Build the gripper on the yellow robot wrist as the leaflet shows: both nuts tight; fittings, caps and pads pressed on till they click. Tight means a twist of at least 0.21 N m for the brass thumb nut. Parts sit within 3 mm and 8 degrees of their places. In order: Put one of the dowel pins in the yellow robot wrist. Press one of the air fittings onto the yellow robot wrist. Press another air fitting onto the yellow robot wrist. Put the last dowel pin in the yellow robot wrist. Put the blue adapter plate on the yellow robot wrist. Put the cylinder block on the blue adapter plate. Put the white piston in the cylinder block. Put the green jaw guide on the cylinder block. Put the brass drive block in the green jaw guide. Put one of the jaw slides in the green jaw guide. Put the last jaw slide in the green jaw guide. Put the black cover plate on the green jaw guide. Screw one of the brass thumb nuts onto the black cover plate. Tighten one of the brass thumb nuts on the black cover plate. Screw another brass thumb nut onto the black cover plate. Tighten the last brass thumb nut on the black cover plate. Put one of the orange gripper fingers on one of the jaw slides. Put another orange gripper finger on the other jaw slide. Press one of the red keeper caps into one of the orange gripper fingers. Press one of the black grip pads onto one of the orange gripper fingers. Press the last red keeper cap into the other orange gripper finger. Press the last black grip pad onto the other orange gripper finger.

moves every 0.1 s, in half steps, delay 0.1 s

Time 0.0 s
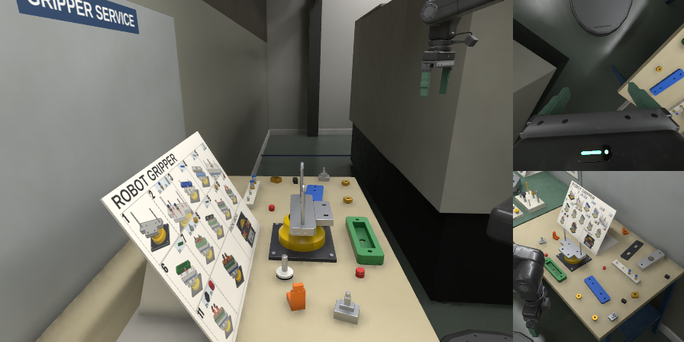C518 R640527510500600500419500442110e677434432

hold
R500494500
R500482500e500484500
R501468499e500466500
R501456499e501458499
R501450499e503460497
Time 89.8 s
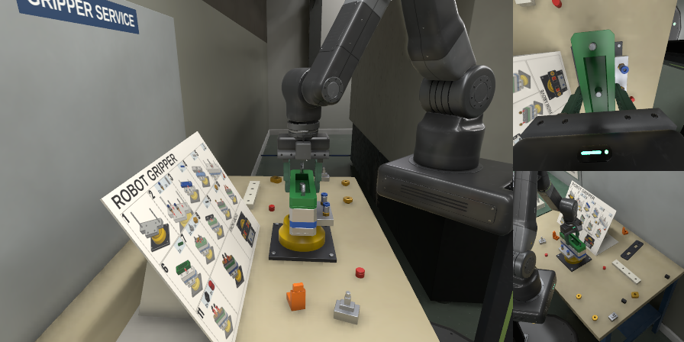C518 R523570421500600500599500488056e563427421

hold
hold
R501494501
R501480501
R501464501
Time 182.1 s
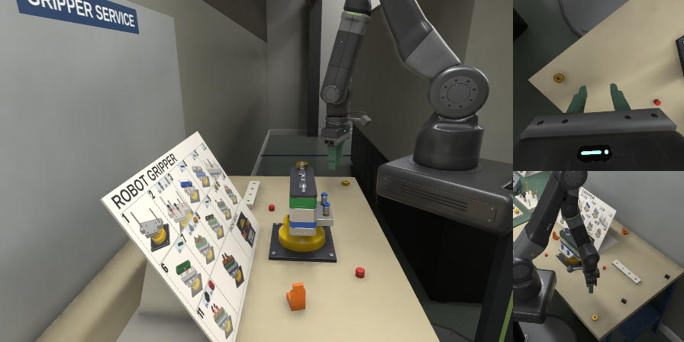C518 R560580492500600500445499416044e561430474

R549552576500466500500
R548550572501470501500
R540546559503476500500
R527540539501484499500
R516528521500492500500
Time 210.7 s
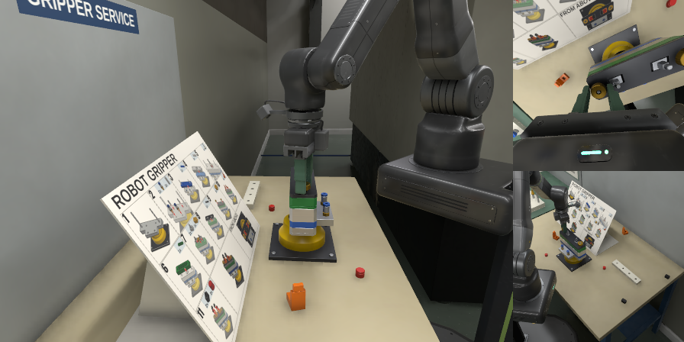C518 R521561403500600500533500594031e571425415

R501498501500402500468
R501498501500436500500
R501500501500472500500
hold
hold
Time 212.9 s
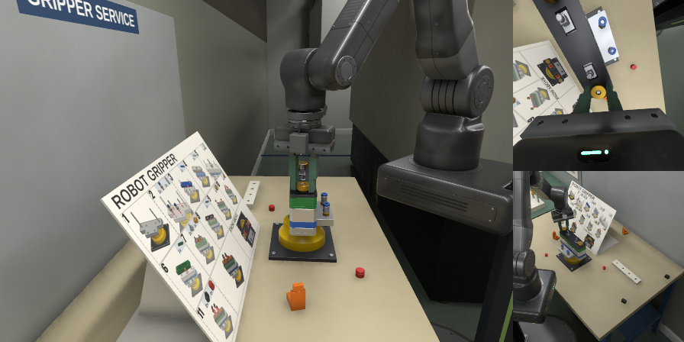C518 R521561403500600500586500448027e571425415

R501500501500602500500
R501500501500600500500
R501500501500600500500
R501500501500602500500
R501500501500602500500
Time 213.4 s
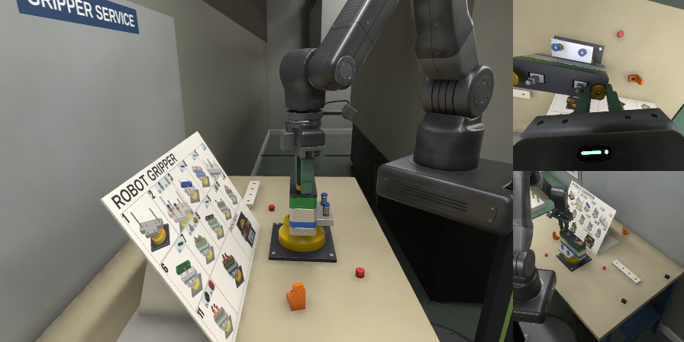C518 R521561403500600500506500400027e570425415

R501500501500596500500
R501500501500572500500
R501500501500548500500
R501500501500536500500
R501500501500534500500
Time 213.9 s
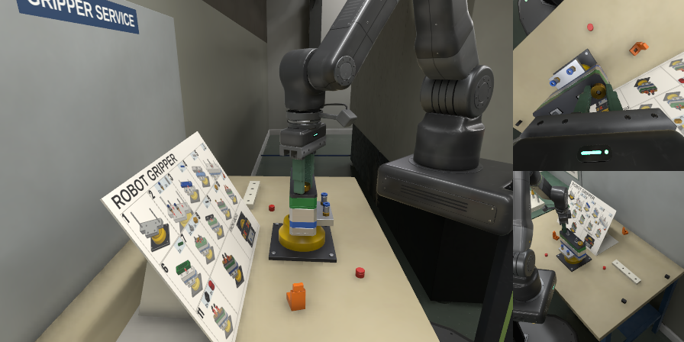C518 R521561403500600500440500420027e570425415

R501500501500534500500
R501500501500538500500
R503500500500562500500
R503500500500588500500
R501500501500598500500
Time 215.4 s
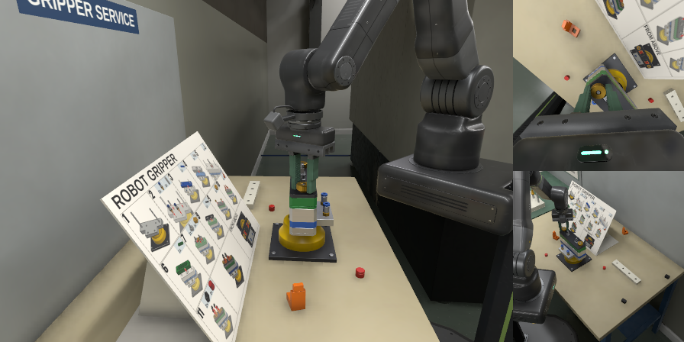C518 R521561403500600500425500566027e570425415

hold
hold
R501498501500492500500
R503498503500454500500
R503498503500414500500
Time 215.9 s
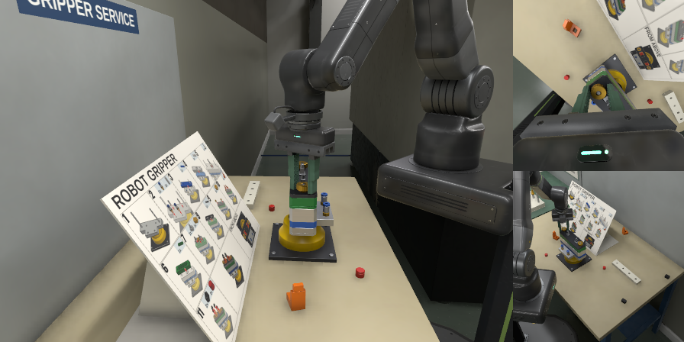C518 R521561403500600500420500560032e570425415

R501498501500398500500
R501500501500396500500
R501500501500396500500
R501500501500396500500
R500498503500394500500
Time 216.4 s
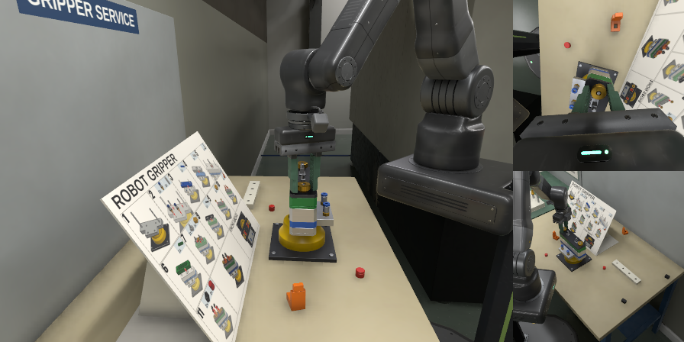C518 R521561403500600501405500468032e570425415

R500498503500394500500
R501500501499396499500
R501500501499396499500
R501498501500396500500
R501498501500396500500
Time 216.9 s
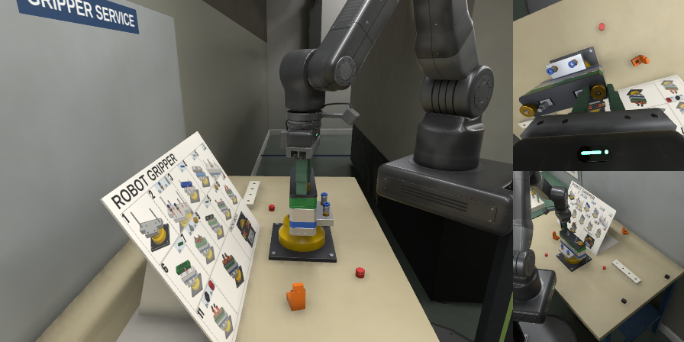C518 R521561403500600500477500403032e570425415

R501500501500394500500
R500500503500394500500
R501498501500396500500
R501498501500396500500
R501500501500394500500
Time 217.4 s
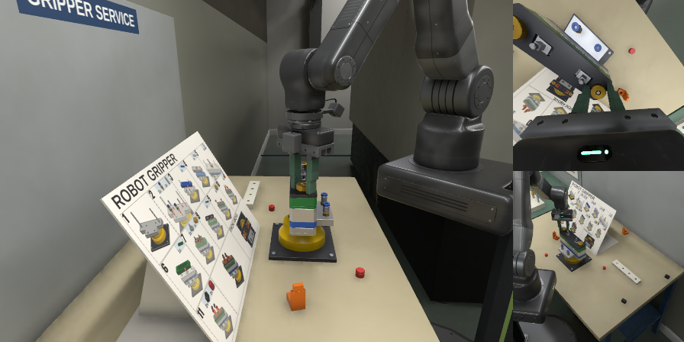C518 R521561403500600500570500429032e570425415

R501500501500396500500
R501498501500396500500
R501498501499394501500
R500500503499394501500
R500500503500396500500
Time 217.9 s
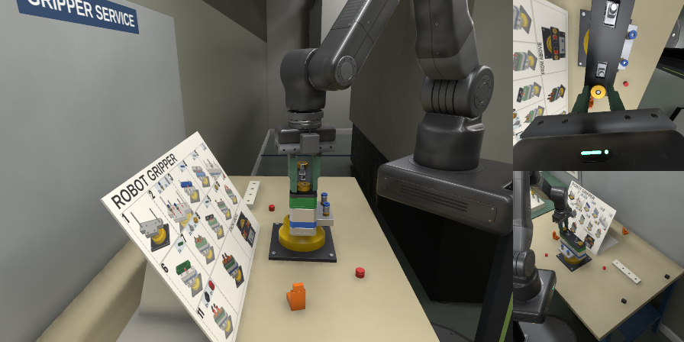C518 R521561403500600500598500522032e571425415

R501500501500396500500
R501498501500396500500
R501498501500396500500
R501498501500394500500
R501500501500394500500
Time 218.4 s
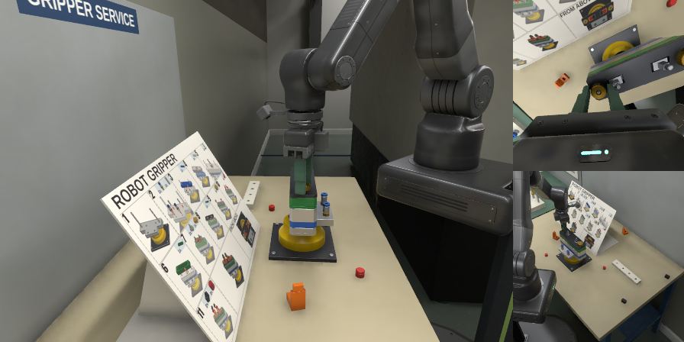C518 R521561403500600500533500594032e570425415

R501500501500402500468
R501500501499436501500
R501498501499472501500
hold
hold
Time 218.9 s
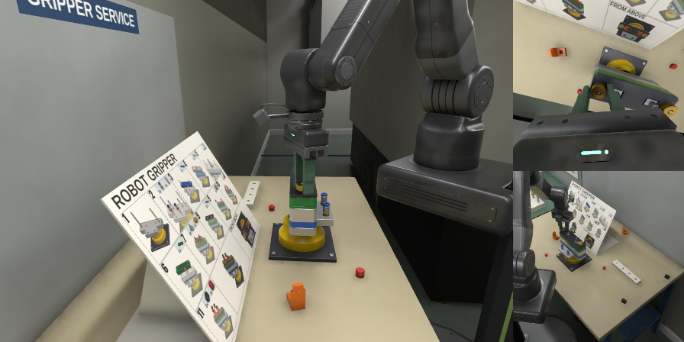C518 R521561403500600500473500596032e571425415

hold
hold
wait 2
R501500501500546500500
R501500501500592500500
R501500501500606500500
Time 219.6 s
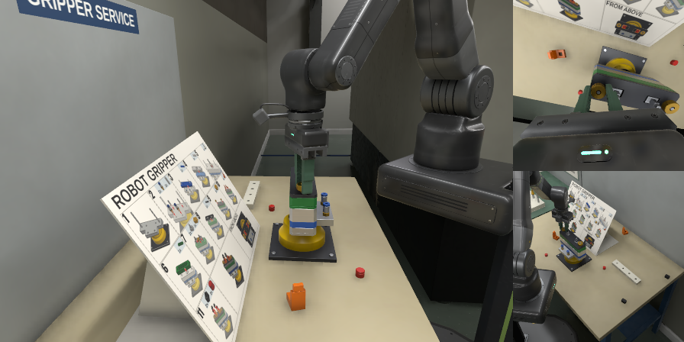C518 R521561403500600500487500599027e571425415

R501500501499606499500
R501500501499606499500
R501500501500606500500
R501500501500606500500
R501500501500608500500
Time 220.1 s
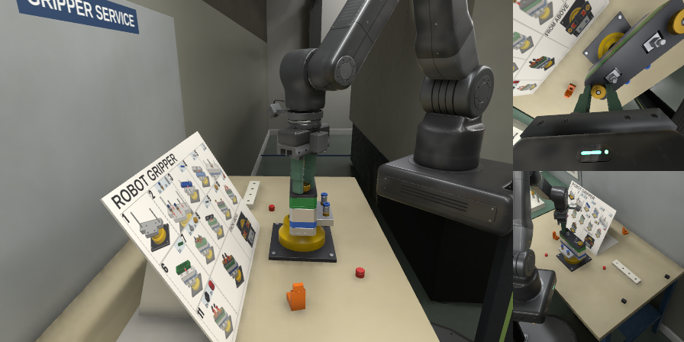C518 R521561403500600500578500563027e570425415

R501500501500608500500
R501500501500606500500
R501500501500606500500
R501500501500606500500
R501500501500606500500
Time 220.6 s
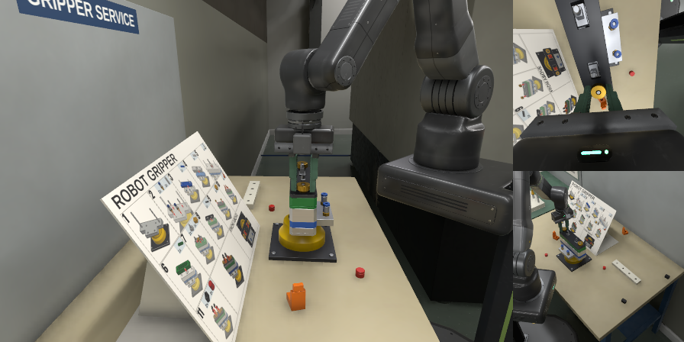C518 R521561403500600500594500465027e570425415

R501500501500608500500
R501500501500608500500
R501500501499606499500
R503500500499606499500
R503500500500608500500
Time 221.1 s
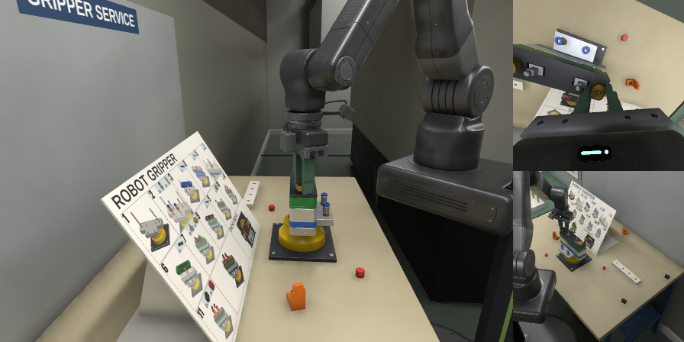C518 R521561403500600500519500402027e570425415

R503500500500608500500
R503500500500606500500
R503500500500606500500
R503500500500608500500
R503500500500608500500
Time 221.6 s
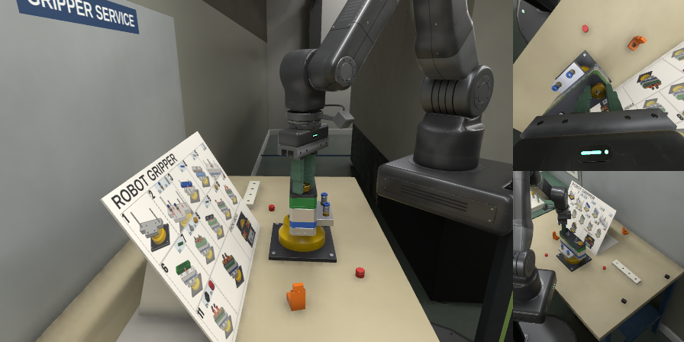C518 R521561403500600500426500433027e570425415

R503500500500604500500
R503500500500596500500
R503500500499586501500
R501500501500576500500
R503500503499564499500
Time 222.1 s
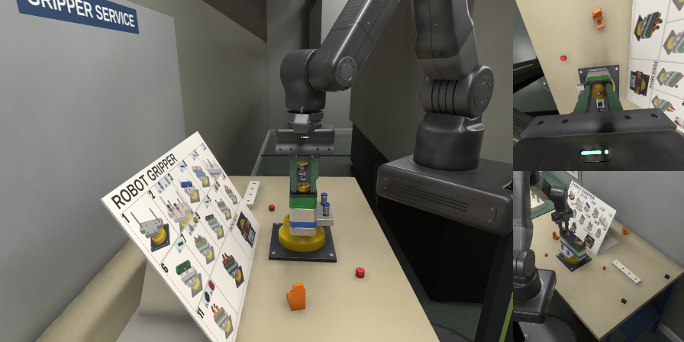C518 R521561403500600500402500520027e571425415

R503500503500554500500
R503500503500544500500
R501500501500526500500
hold
hold
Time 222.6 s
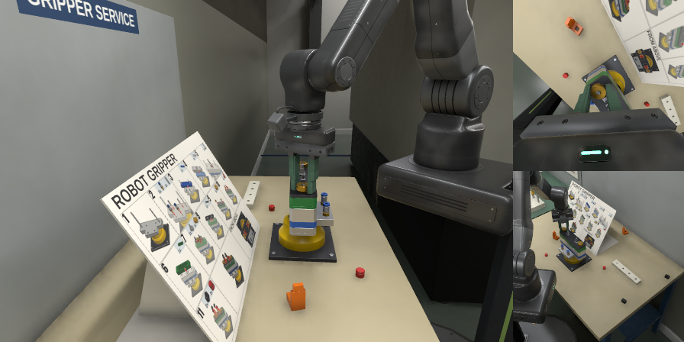C518 R521561403500600500420500560027e570425415

R501500501500516500500
R501500501500530500500
R501500501500522500500
hold
hold
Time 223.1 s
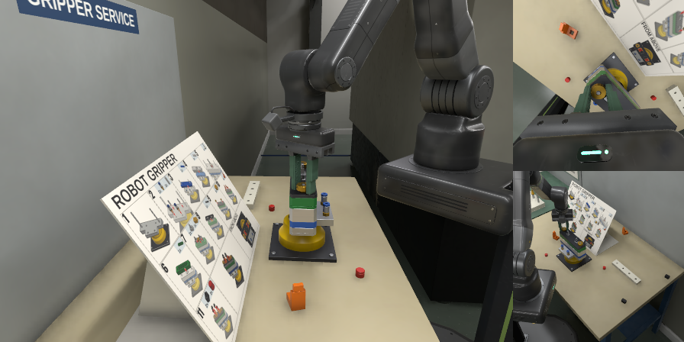C518 R521561403500600500429500571027e570425415

R501500501500500500510
R501500501500500500506
hold
hold
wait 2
R501496501
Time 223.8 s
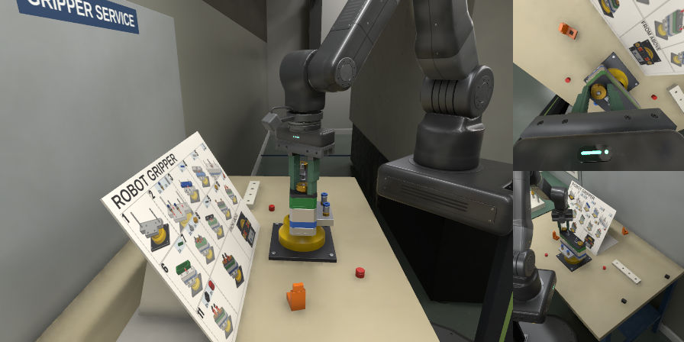C518 R521562403500600500430500571033e570425415

R501482501
R501468499499498501500
R498460482499492501500
R493464463500484500500
R490492452500474500500
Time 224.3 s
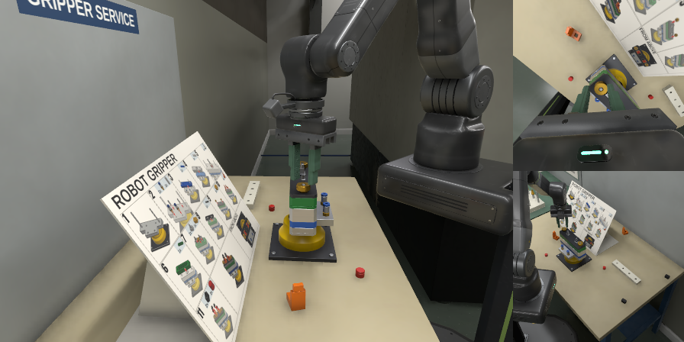C518 R520555400499600500427500568033e574423417

R490524449500466500509
R490540452500464500500
R490542458499464499500
R492542462499464499500
R492542462500464500500
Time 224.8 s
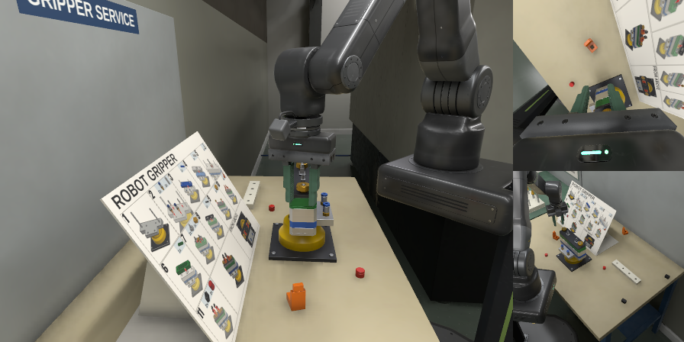C518 R517562386500600500409500541041e570428408

R492542462499464501500
R493542463499464501500
R493542463500464500500
R493546463500464500500
R492550462499464501500
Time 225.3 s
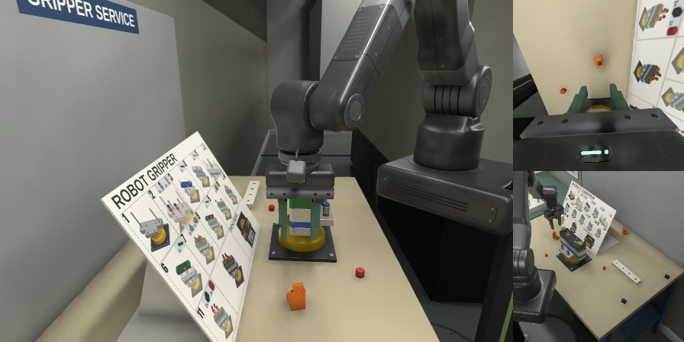C518 R515575375500600501400500507042e563438397

R492554465499466501500
R496550475499474499500
R498542485499484499500
R500524494499492501500
R500506500
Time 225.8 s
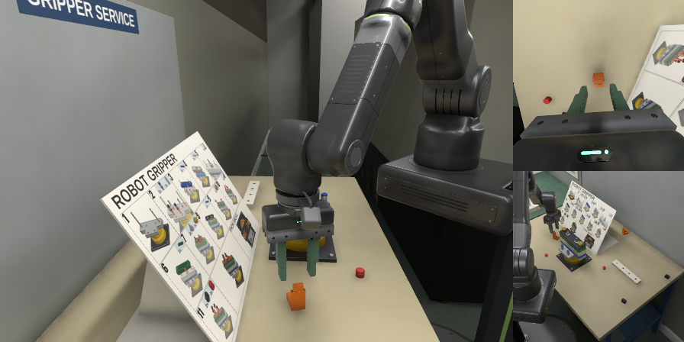C518 R513588368500600500402500482042e557449387

hold
hold
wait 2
R500510503
R500520503500502500500
R500526503
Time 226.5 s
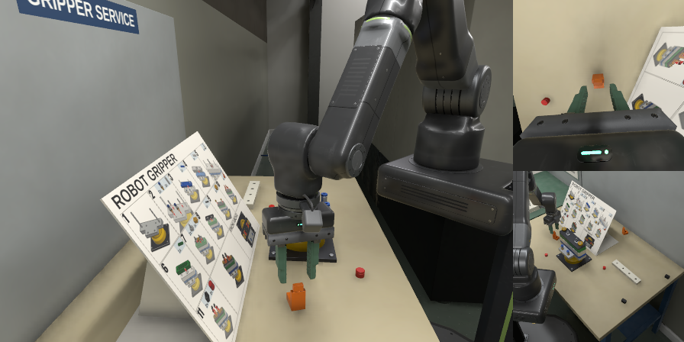C518 R513589368500600500402500482042e556450387

R502526504
R502526504
R500526503
R501526501
R501526501
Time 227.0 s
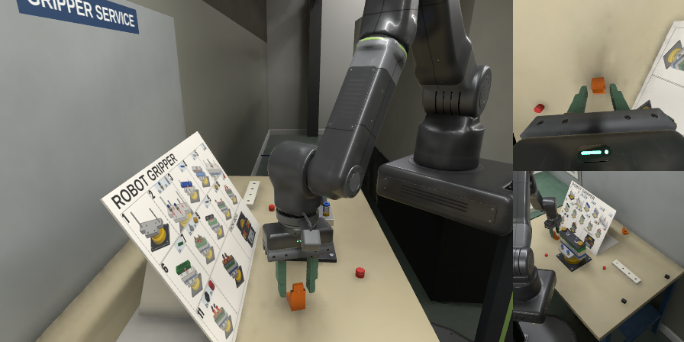C518 R513597368500600500402500483042e553456384

R501526501
R500522503
R500512503
hold
hold
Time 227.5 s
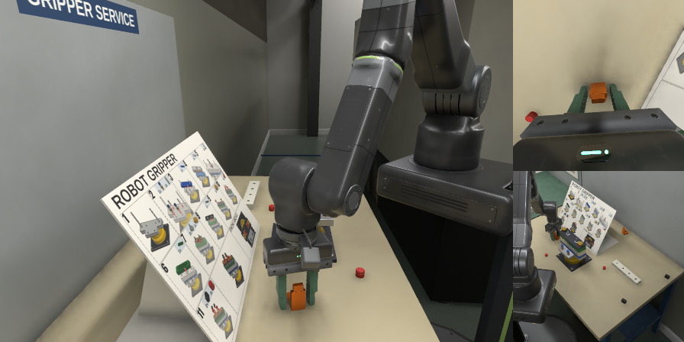C518 R513603368500600500402500483042e551461382

R501498501500500500460
R501500501500500500460
R500500500500500500460
hold
R500498503500500500471
hold
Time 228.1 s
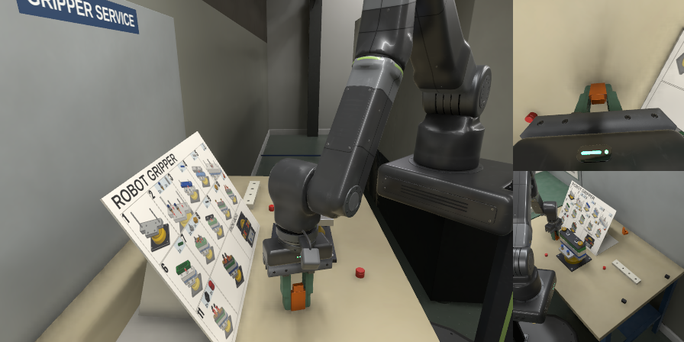C518 R513603368500600500402500483025e551461382

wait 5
R501482501
R501462501
R502436504500502500500
R502416510500504500500
R503404517500506500500
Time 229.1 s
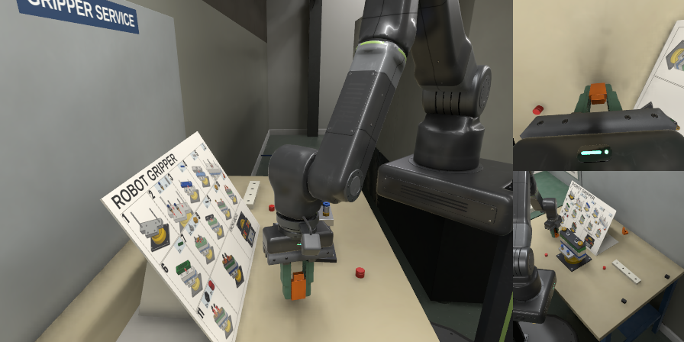C518 R513595368500600500401500483025e554454384

R504400523499508499500
R507400534499510499500
R509404544500510500500
R512410555501510499500
R512420566501512499500
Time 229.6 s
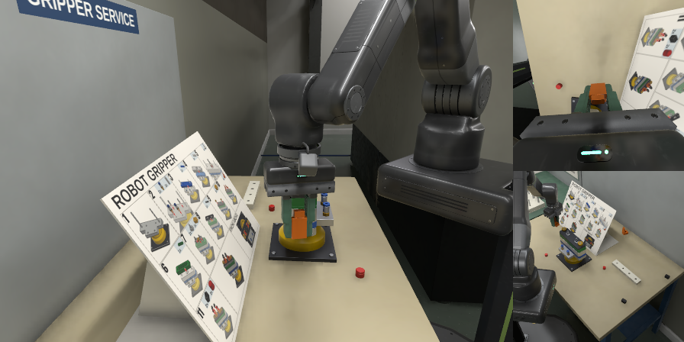C518 R515568376500600499400500491025e565435399

R514432579500512500500
R516444589500510500500
R517458596503510500500
R518470601503510500500
R519478603500510500500
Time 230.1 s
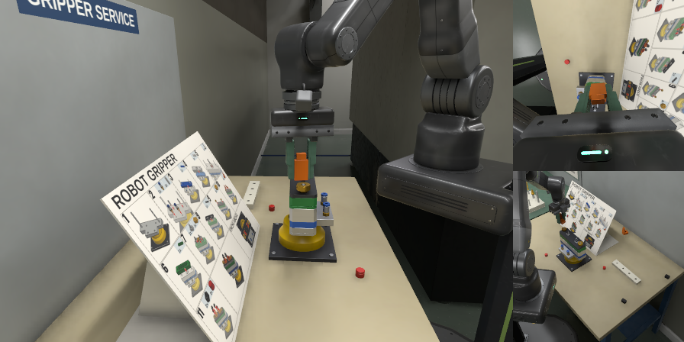C518 R519551398500600500400500502025e576422417

R519484603500510500500
R519498600501510499500
R516512591501508499500
R511528565
R505536535501502501500
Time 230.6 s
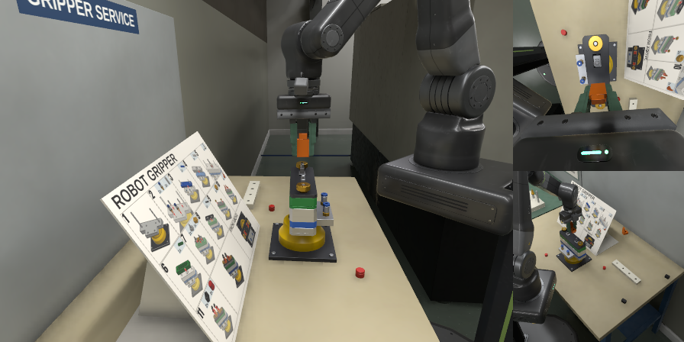C518 R524548425500600499401501511025e580417430

R503524514
hold
hold
hold
hold
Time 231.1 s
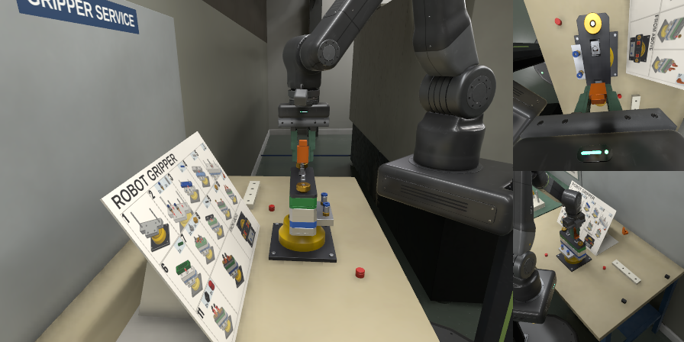C518 R524554429500600500401500512025e577419431

hold
R500500500
R500502500
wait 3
R501500501
R501504501
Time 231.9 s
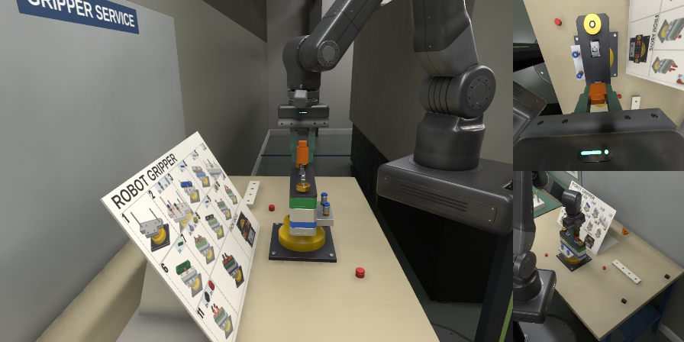C518 R524554429500600500401500512025e576419431

R501508501
R501510501
R501512501
R503510500
R503510500
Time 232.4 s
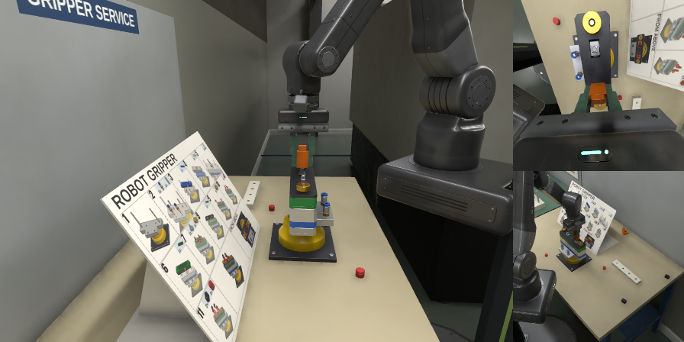C518 R524557429500600500401500512025e574420430

R501510501
R501510501
R501510501
R501510501
R501510501
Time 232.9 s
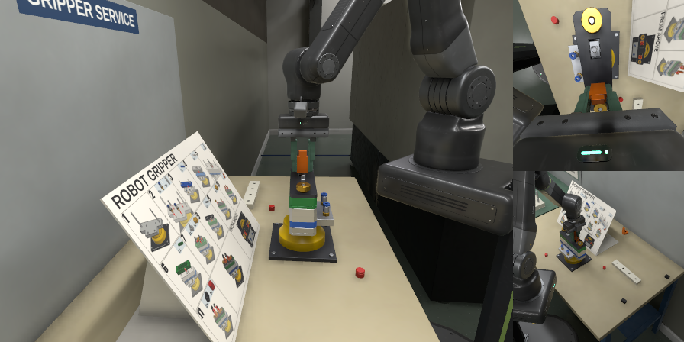C518 R524560429500600500401500512025e572421429

R501510501
hold
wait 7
R501500501500500500511
hold
hold
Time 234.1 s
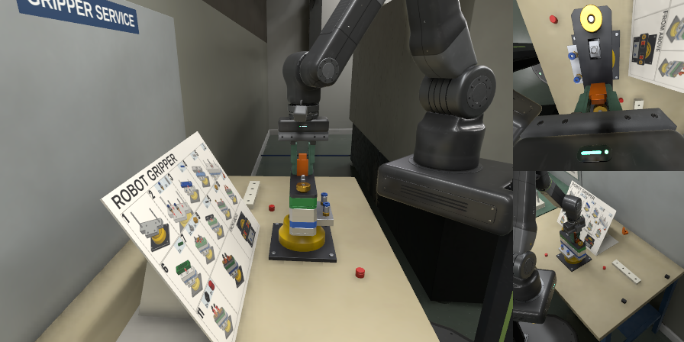C518 R524561429500600500401500512025e570422428

hold
R501490501
R501474501
R501458501
R501448501
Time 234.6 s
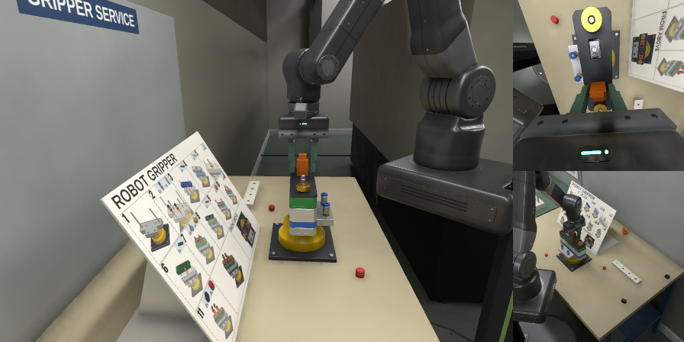C518 R524559429500600500401500512036e572421429

R496442502
R486438503
R462442506494502500500
R428452510490506502500
R406462513489508500485
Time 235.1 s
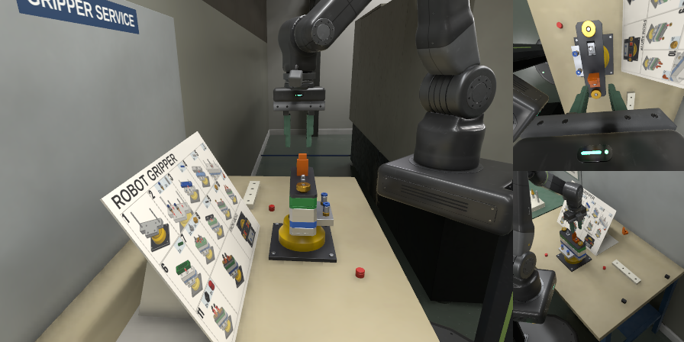C518 R520543430500600498401500512036e582416434

R397472513487508502500
R396480512486508503500
R397482513486508503500
R396482515485508505500
R394482514485508505500
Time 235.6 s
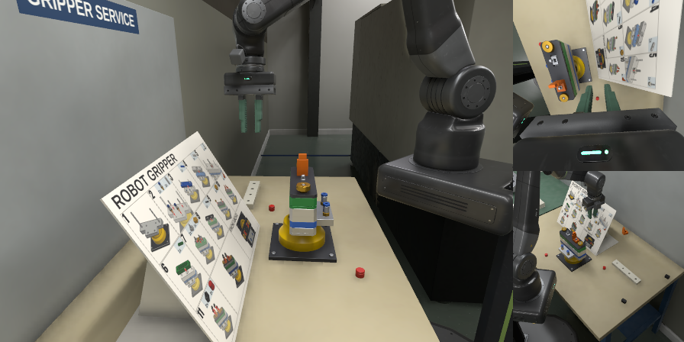C518 R492536433498599486402500520021e568422437

R396482512485508505500
R396484512485510505500
R394488514485510505500
R394496514483508506500
R399512512483508506500
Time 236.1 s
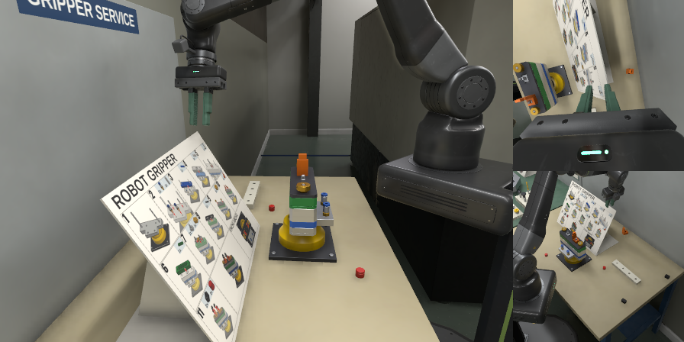C518 R461532436492596472404501528021e549434442

R404532512486510506500
R415556509486510506500
R432576505486508506500
R452590504488508508500
R469598501488508508500
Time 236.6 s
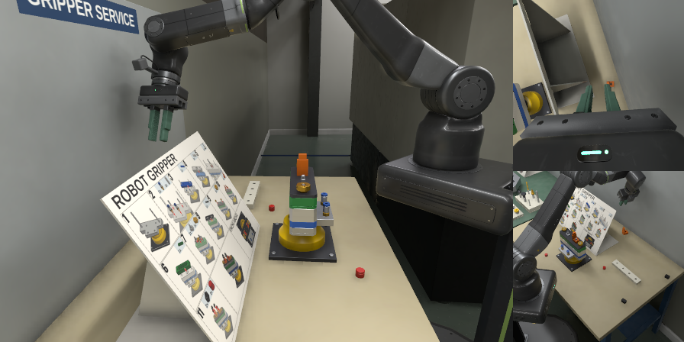C518 R436543439486590460407501535021e530455447

R483602501489506506500
R494606500
R501604499
R503600497
R503584500
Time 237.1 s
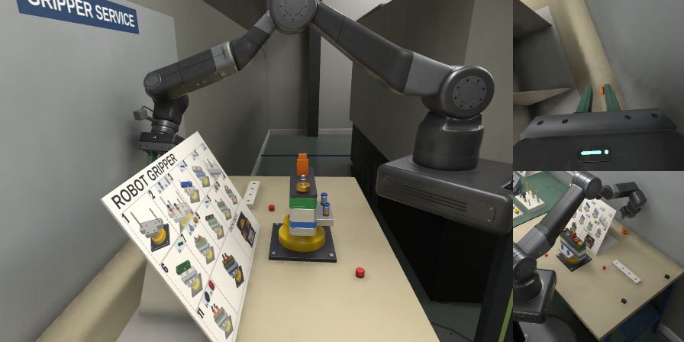C518 R431572440481587454408501539021e520471449

R503560500
R503534500
hold
R503500500
hold
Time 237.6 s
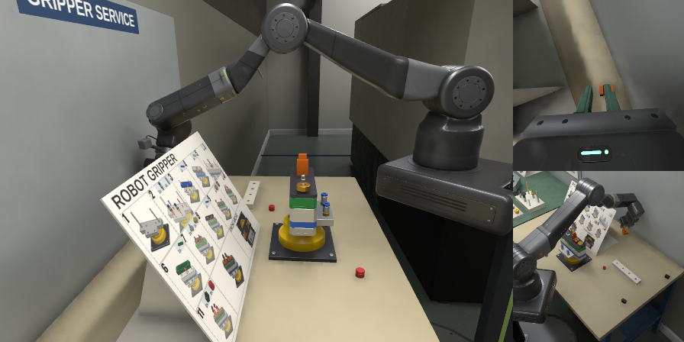C518 R431587439481587454408500539021e516480450

hold
hold
hold
R504496498
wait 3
R496508499
R491518497500502500500
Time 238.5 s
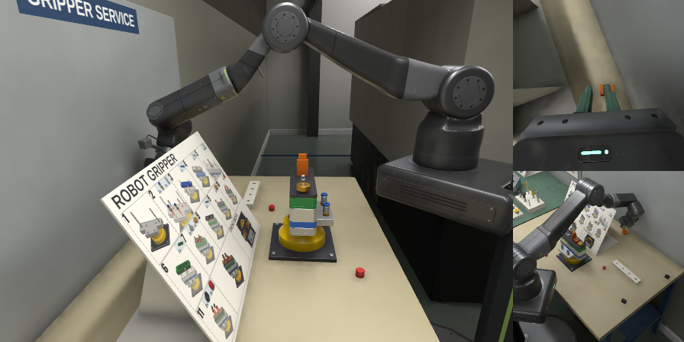C518 R431587439481587454408500539021e516480450

R494524497
R500522500
R503514500
hold
hold
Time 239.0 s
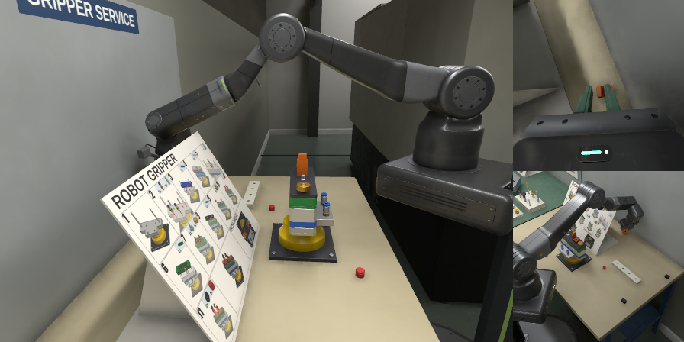C518 R429593439480587454408501540021e514485449

R503498500500500500479
hold
hold
hold
hold
hold
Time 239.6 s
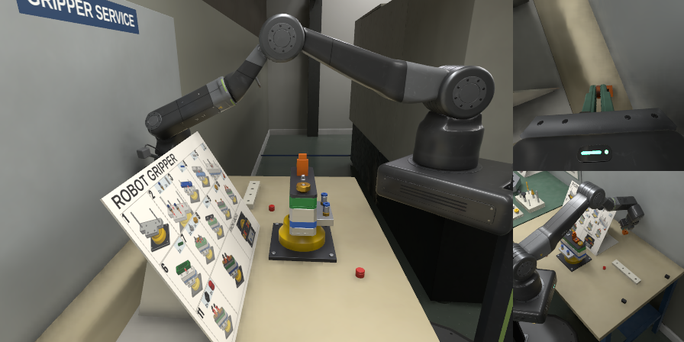C518 R429593439481587454408501540007e514486449

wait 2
R504482501
R512464505500498503500
R530448520500488503500
R549442535500478500500
R567444549500472497500
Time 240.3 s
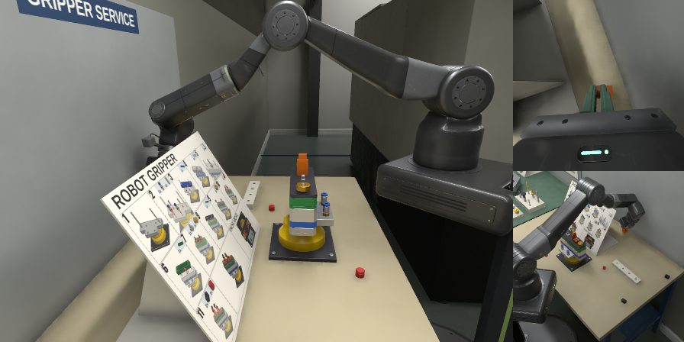C518 R434585442482586453406499534007e517479451

R578450554501466499500
R584456559500464500500
R585460558499464499500
R584462557499462499500
R583462555501462499500
